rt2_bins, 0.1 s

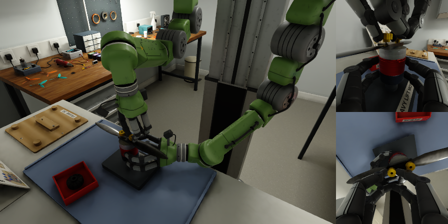R 453 -125 160, -8 2 -100, -29 -96 0, 13, tips 18 -15 146, 18 15 146, -18 5 143, -18 -6 142. L 466 -146 85, 51 -86 0, -86 -51 0, 49, tips 18 32 146, 18 -33 146, -18 -34 146, -18 33 146. Base. Camera 784 212 549, -69 -46 -56, -56 83 0

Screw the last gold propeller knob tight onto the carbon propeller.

0 129 130 128 126 127 84 255 128 128 128 128 128 128 128 128 128 128 128 128 128 128 128 128 128 128 185 128 128 128 128 128 128 128 128 128 128 128 128 128 128 128
